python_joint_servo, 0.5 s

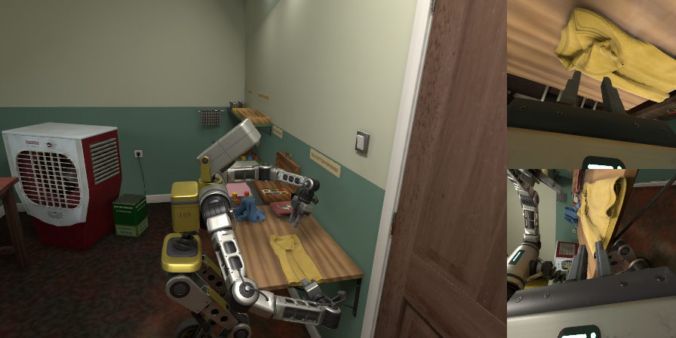R joints 14 59 -22 70 -39 94 -40, 378 -318 790, -2 98 -18, 43 -16 -89, 14. L joints 89 11 -86 70 -73 103 -107, 433 20 871, -37 -1 -93, 17 -98 -6, 34. Torso joints 303. Base. Camera -30 -1246 1570, 19 93 -31, 98 -19 3
right.servo_j([0.253, 1.031, -0.381, 1.228, -0.684, 1.649, -0.701])
right.gripper.move(0.014)
left.servo_j([1.548, 0.189, -1.505, 1.224, -1.273, 1.805, -1.872])
left.gripper.move(0.034)
torso.move(0.303)
base.move(0.000, 0.000, 0.000)

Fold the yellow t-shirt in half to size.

right.servo_j([0.332, 1.169, -0.389, 1.478, -0.786, 1.505, -0.476])
right.gripper.move(0.021)
left.servo_j([1.567, 0.259, -1.529, 1.366, -1.300, 1.729, -1.841])
torso.move(0.304)
